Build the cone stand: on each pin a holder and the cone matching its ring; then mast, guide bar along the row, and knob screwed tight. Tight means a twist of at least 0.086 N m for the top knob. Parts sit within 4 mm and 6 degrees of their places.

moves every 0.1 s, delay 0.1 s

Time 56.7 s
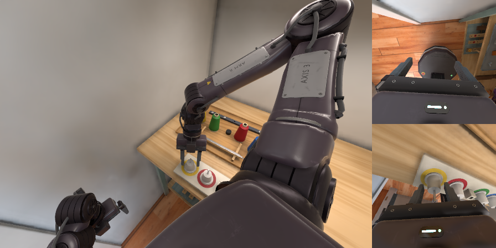C545 R505625320497593463600500491052e566513331 L432651273500600499573500568110e467624196 E457545

hold
R500487498
R500473499
R501460501500501500500
R502453506500502500500
R506459521500504500500e510484481
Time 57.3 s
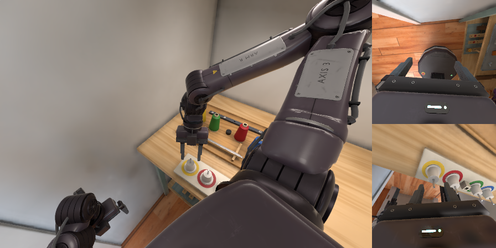C545 R505612321496593463599500490052e571509326 L432651273500600500573500568110e467624196 E457545

R509470537500507500514
R511483548501510499500
R512493552501511499500
R513498552500511500500
R513498552500510500500
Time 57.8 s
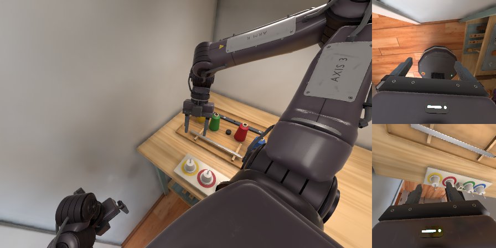C545 R512601347489593464596500472066e572504321 L432651273500600500573500568110e467624196 E457545

R513497552501510500500
R512497552501511500500
R512497552501511500500
R513497551500511500500
R512497549500510500500
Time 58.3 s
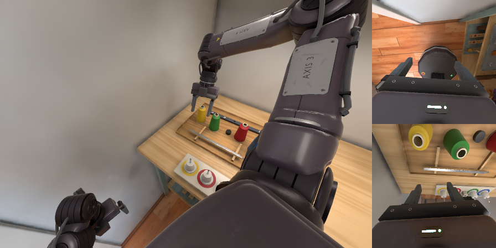C545 R518600374483593467589500454066e563505327 L432651273500600500573500568110e467624196 E457545

R511497546500510500500
R508497535501508500500
R506498523501505500500
R503498510
hold
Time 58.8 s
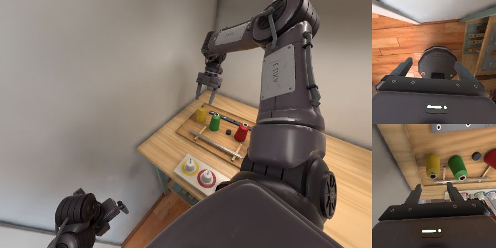C545 R523599393478593469582500442066e551511334 L432651273500600499573500568110e467624195 E457545

hold
hold
hold
R500511499
R500523499
